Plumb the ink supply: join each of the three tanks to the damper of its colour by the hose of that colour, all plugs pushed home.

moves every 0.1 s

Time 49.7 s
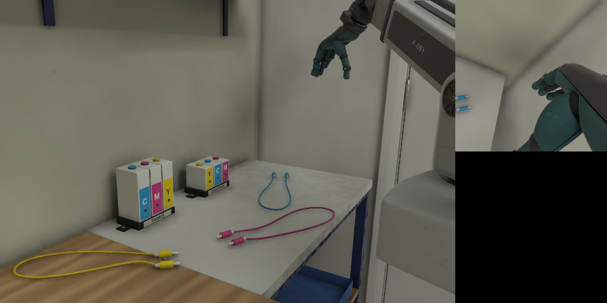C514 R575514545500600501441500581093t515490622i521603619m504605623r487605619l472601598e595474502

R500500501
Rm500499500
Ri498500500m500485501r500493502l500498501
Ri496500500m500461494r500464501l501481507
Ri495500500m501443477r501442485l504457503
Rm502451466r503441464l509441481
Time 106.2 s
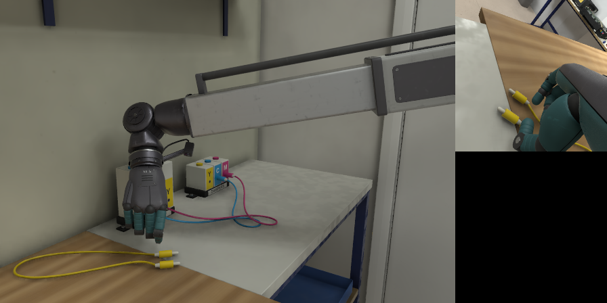C514 R467584422500600500517500401009t518528604i518567605m506536586r491532578l482532570e483529443

hold
hold
R500500501
R502503502
R503508503
R504515503499499500500
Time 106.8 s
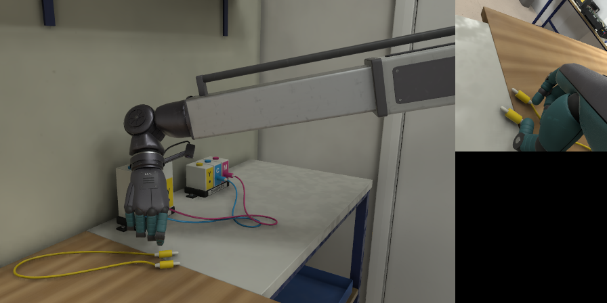C514 R467586423500600500517500401009t518528604i518567605m506536586r491532578l482532570e483531443

R504520503
R502519502
R501514501
R501508501
R501504501
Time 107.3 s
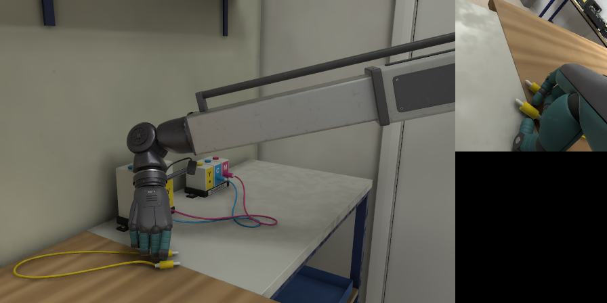C514 R468594423500600499518499402009t518528604i518567605m506536586r491532578l482532570e484538444

R500504502
R500503502t500502500i500499501
Rt499505500i500496501
hold
Ri501496500
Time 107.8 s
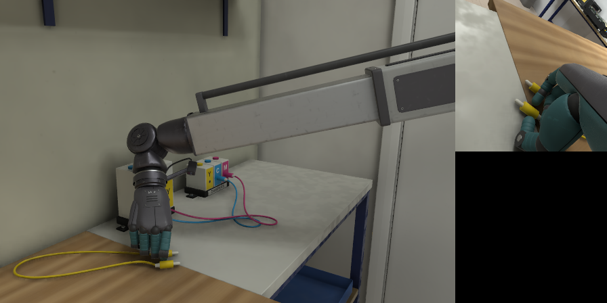C514 R468594423500600499518499402003t517532604i518565604m506536586r491532578l482532570e483538444

Rt500502500i500496500
Ri500496500
Rt500502500i500496500
Rt500502500i500496500
Ri500500501
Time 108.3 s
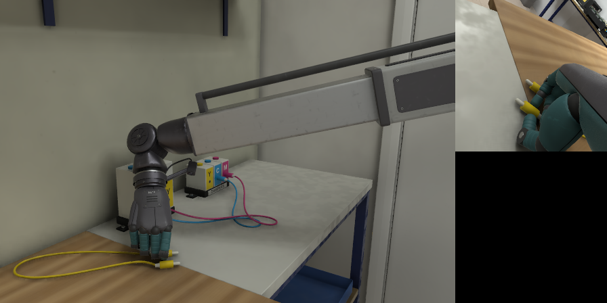C514 R468594423500600499518499402000t517535604i519560604m506536586r491532578l482532570e484538444

R500503502t501506497i501493497m500500499r500499498l500500499
Rt502514491i503486491m501498496r500499496l501499497
Rt503519487i504481486l502499496
Rt503517489m500498496r500499496l502499496
Rt503519489i504482488m500498496r500499496l502500496
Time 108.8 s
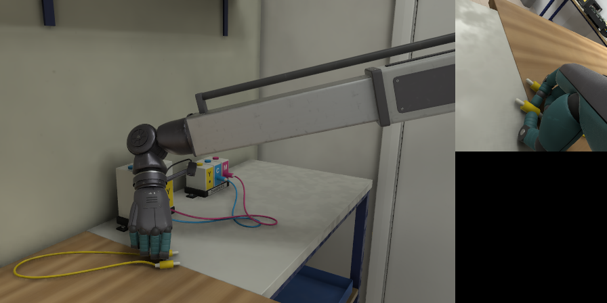C514 R468595423500600500518500402000t517538602i520558602m507534583r492531575l483531566e483539444

Rm500499496r500499496l501499496
R501502501m500499496r500499496l501499496
Rm500499496r500499496l500499496
R501501501m500499496r500499496
R501495502500501500500m500499496r500499496l500501498
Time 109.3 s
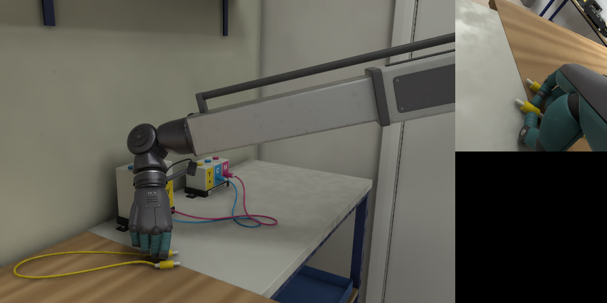C514 R468595423500600500518500402000t517538603i519558603m507532576r492529569l484530559e484538444

R501488503500503500500i504481487m500499496r500499496
R502481504501508500500
R503478505502514500500t503519486m500500497r500500497l500501499
R505479506502521500500
R505482507502527500500
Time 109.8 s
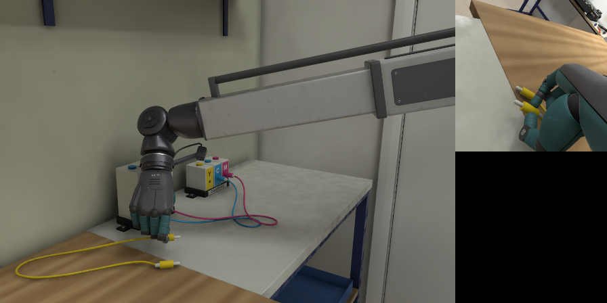C514 R470586425501600502497502400000t517538603i519558603m507532571r492528565l483531557e491530446

R505486508503531500500t504519486m500501499r500501498
R506489509504533500500
R506492510503534499500
R506493510503534499500
R507494511503534499500
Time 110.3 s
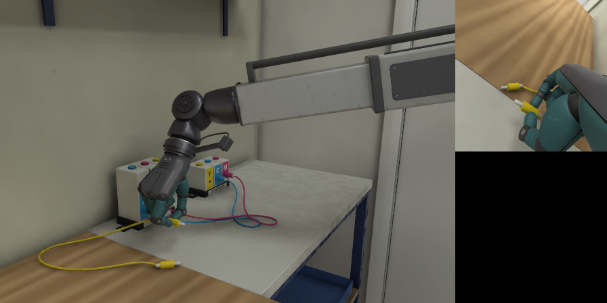C514 R473580430505600506440508420000t517538603i519558603m507532570r492529564l483531556e508523445

R507495511503533498500
R507497512503533498500
R507498513503533498500
R507498514502534497500
R507498514501534497500
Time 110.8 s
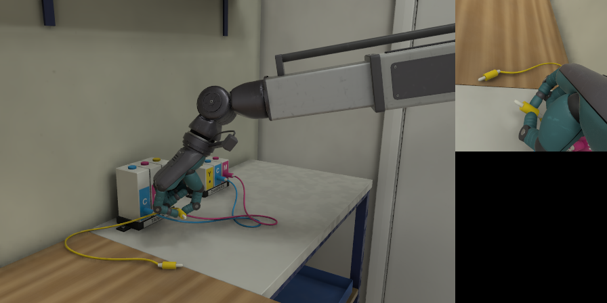C514 R477578436514599504405514472000t517538603i519558603m507532570r492529564l483531556e519520439

R507499514501533497500
R507500514501533496500
R507501514501533496500
R507501514501533496500
R507501515500534496500
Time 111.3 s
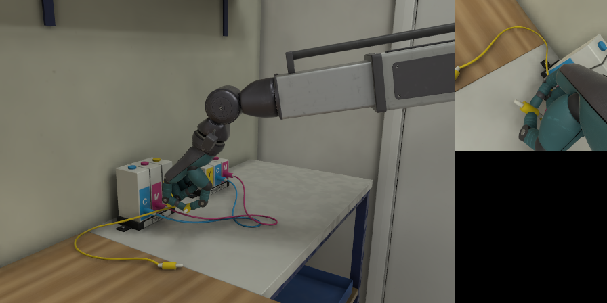C514 R481578443519598493408520533000t517538603i519558603m507532570r492529564l483531556e523519435

R507502515499534497500
R507503515499534497500
R507503514499534496500
R506503514499534497500
R505504513498533497500
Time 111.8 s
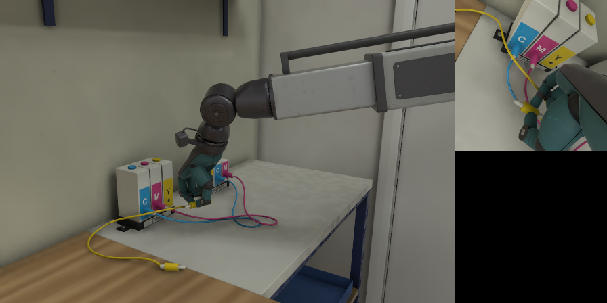C514 R484579449514597478446526580000t517538603i519558603m507532570r492529564l483531556e520519435

R505504513497533497500
R504505513497533498500
R504505512497533499500
R503506511497534499500
R501507509497533499500
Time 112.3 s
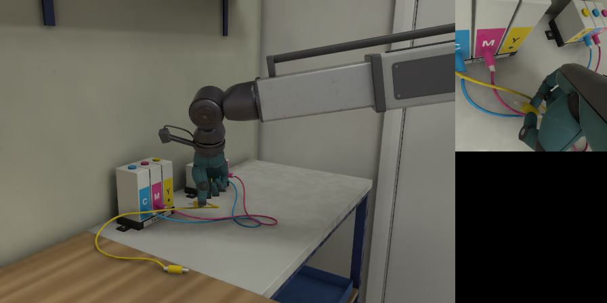C514 R486582455498594467504533594000t517538603i519558603m507532570r492529564l483531556e514521439

R500507508497533500500
R500507507497529500500
R500506505498525500500
R499505504499518500500
R499503503499511500500
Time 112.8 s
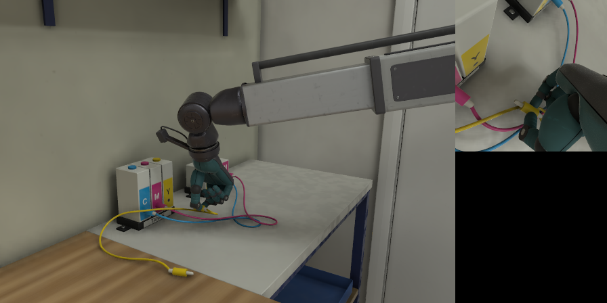C514 R485585457481593469548537579000t517538603i519558603m507532570r492529564l483531556e509524443

R500501502499505500500
hold
hold
hold
hold
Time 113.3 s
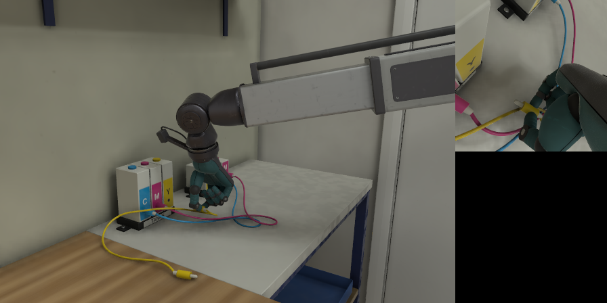C514 R485586458479593469552537577000t517538603i519558603m507532570r492529564l483531556e508524443

hold
hold
hold
hold
hold
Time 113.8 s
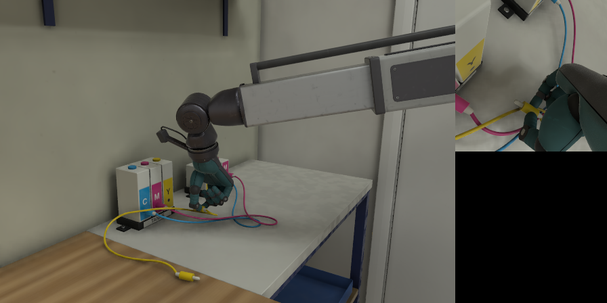C514 R485586458480593469552537577000t517538603i519558603m507532570r492529564l483531556e508524443

hold
hold
R496500504500501500500
R491500507500502500500
R485499510499503499500
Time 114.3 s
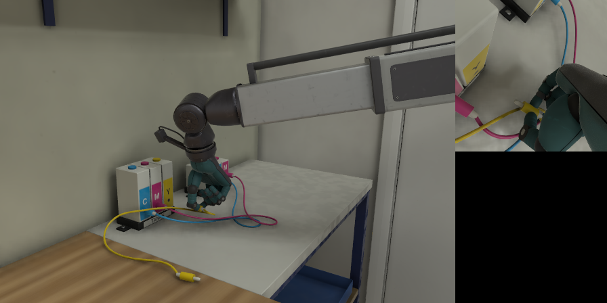C514 R483586459479593469553537576000t517538603i519558603m507532570r492529564l483531556e506524445

R482499512499504499500
R480499513499504499500
R481499513499504499500
R484499511
R489499508
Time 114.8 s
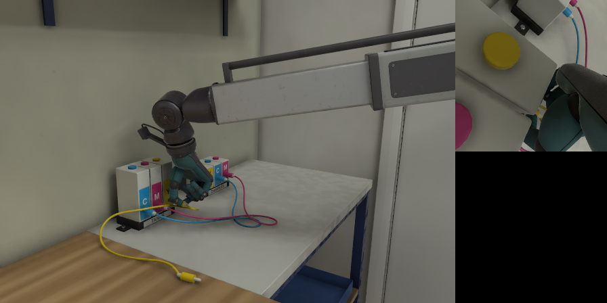C514 R473586465479593469559537572000t517538603i519558603m507532570r492529564l483531556e494524451

R493499506
R495500504500501501500
R496500503499503500500
R497499503499505499500t505519486i504482486r500500498
R497499503
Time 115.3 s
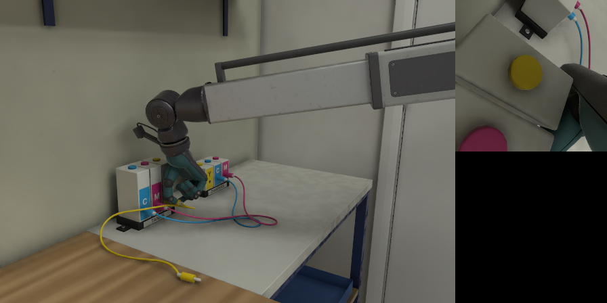C514 R471585467478593469561538570000t517538603i519558603m507532570r492529564l483531556e491524453

R498500502500501499500
hold
hold
R498500503499502500500
R496500504499505499500
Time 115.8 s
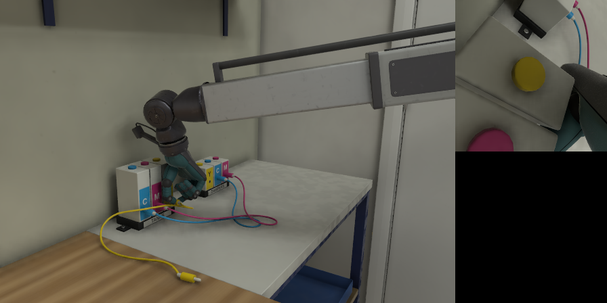C514 R470585467478593469563537568000t517538603i519558603m507532570r492529564l483531556e490524454

R496500505501507501500
R495500505504508504500
R495499506506509505500
R494499506507508506500
R493499507506505505500
